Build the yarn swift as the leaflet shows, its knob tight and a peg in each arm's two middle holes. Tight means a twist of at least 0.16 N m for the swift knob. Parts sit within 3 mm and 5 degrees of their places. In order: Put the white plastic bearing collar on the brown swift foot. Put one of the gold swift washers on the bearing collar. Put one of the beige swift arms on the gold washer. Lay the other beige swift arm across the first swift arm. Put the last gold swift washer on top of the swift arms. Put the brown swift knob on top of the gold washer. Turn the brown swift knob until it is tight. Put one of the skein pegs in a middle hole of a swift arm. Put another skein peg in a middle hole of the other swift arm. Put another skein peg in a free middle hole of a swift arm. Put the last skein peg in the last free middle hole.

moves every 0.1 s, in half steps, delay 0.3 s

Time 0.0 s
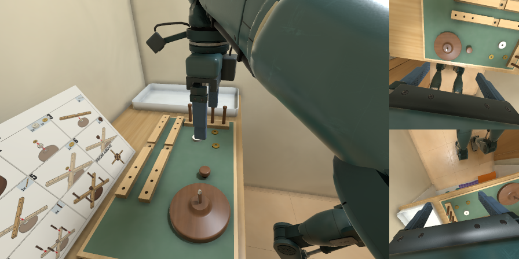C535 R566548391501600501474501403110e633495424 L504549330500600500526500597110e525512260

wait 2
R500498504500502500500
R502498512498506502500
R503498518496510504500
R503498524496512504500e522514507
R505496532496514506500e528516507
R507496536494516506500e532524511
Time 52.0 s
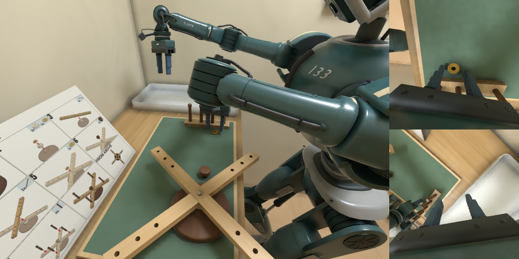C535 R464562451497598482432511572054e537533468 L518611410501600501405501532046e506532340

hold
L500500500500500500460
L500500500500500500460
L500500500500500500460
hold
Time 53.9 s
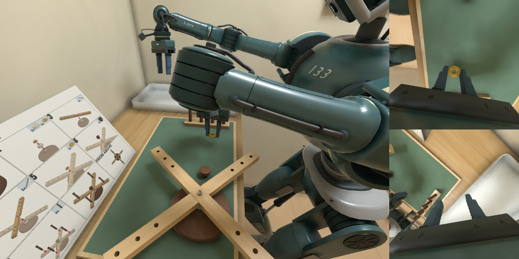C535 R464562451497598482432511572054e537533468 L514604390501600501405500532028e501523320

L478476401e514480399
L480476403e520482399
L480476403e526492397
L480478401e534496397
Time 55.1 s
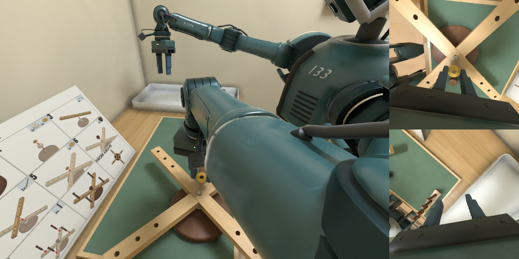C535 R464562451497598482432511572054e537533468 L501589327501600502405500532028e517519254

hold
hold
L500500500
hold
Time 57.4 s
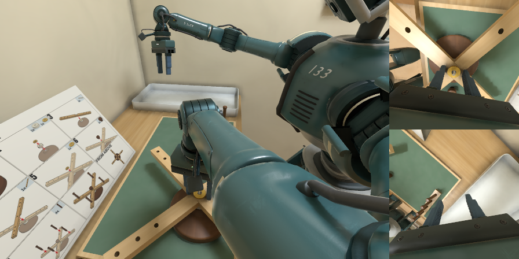C535 R464562451497598482432511572054e537533468 L500596321501600501405500532043e519524250

L505468522500484500506
L508494556500474500500e466474549
L509518578500466500507
L514526586500464500500
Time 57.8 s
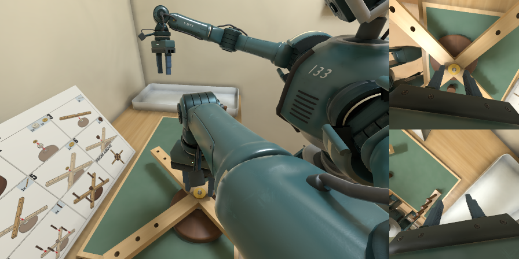C535 R464562451497598482432511572054e537533468 L500592321501600501404500528044e520523250

L516526585500466500503
L514524584500466500500
L511526570502472500500e469500575
L508528548502478500500
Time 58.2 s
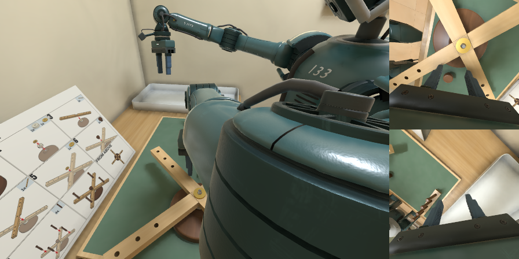C535 R464562451497598482432511572054e537533468 L503596338501600500400501503057e511519264

L503524526502486500500
hold
hold
L500500498
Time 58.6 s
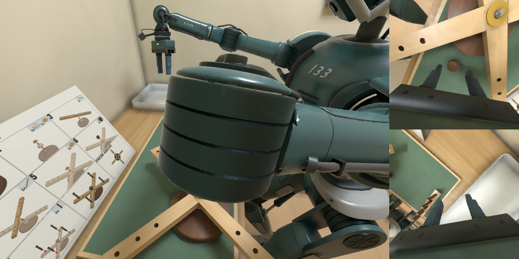C535 R464562451497598482432511572054e537533468 L505601351501600500401501484057e503519280

hold
hold
L502516500498500500495
L502530500498500500494
L500536500
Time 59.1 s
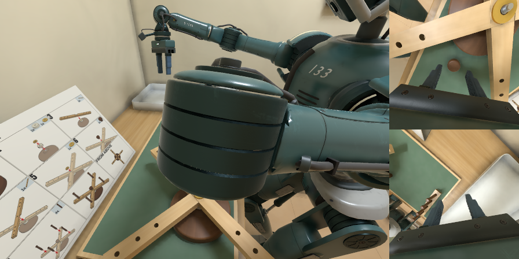C535 R464562451497598482432511572054e537533468 L505602352501600501401501483057e502520281

L500534500
L500532500
L500526500
L500516500
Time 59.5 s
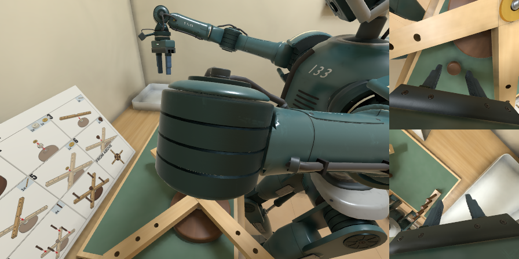C535 R464562451497598482432511572054e537533468 L505607351501600500401501483057e501522283

hold
hold
L500500500500500500460
L500500500500500500460
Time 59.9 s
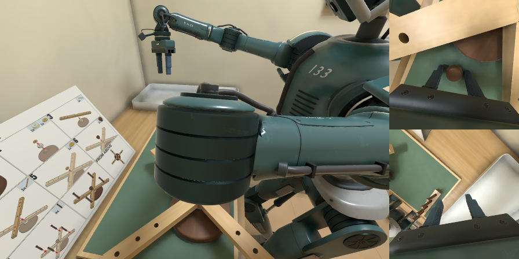C535 R464562451497598482432511572054e537533468 L505613351501600500401501483051e500526284

L500500500500500500460
L500500500500500500464
hold
hold
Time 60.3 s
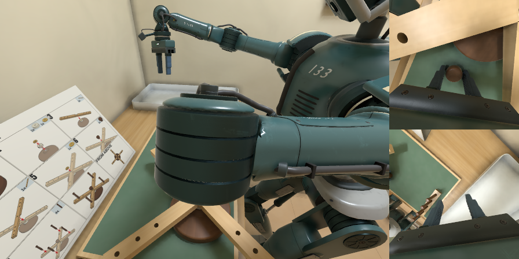C535 R464562451497598482432511572054e537533468 L505613351501600500401501483036e500526284

L500476500500494500500
L500450498500488500500
L500428494500480500500e517456481
L499422486500472500500
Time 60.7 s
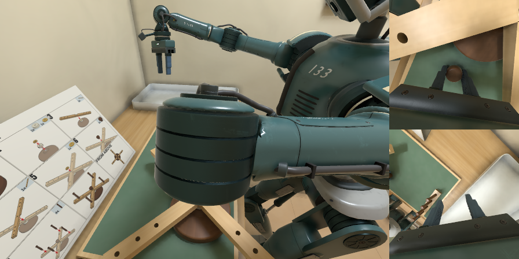C535 R464562451497598482432511572054e537533468 L505613351501600500401501483034e500526284

L495432466500468500500
L492448442500468500500
L489462422500468500500
L486468412500466498500
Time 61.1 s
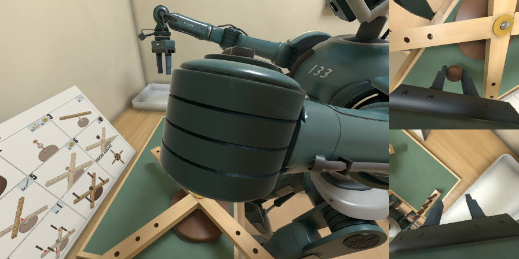C535 R464562451497598482432511572054e537533468 L505597349501600501406501466034e504518279

L484472413500468498500
L487476420498470500500e551504432
L491490440498476500500e540504452
L494504462498484500500
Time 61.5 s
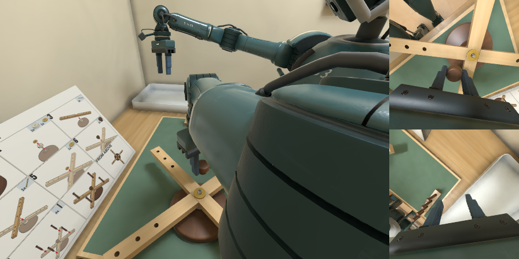C535 R464562451497598482432511572054e537533468 L502590335501600501416501446034e513516262

L495508482498492500500
hold
hold
hold
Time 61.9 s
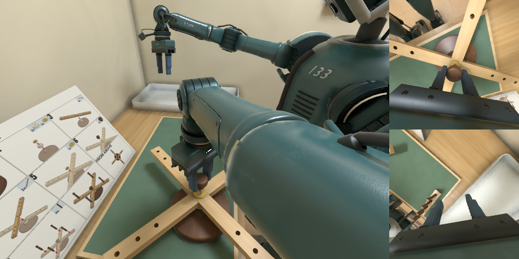C535 R464562451497598482432511572054e537533468 L500587321501600501427501431034e522517251

L500506502
L500510502
L500512500
L500512500
L500514500
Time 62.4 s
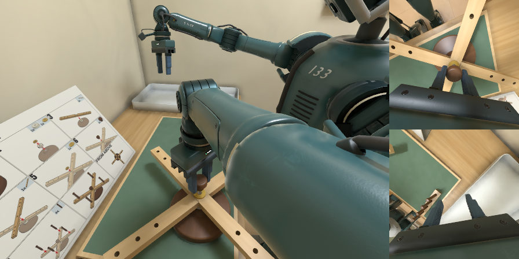C535 R464562451497598482432511572054e537533468 L500588321501600500428501431034e522518251

L500514500
L500508500
hold
hold
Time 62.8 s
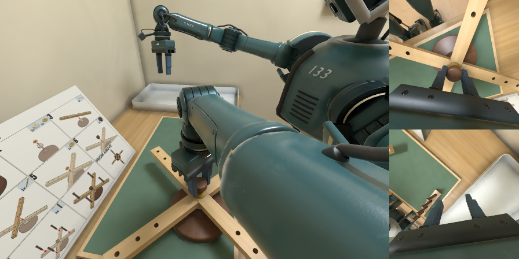C535 R464562451497598482432511572054e537533468 L500590321501600500428501431034e521519251

L500504500502542500500
L500504500502586500500e500506498
L500504500500600500500
L500504500500604500500
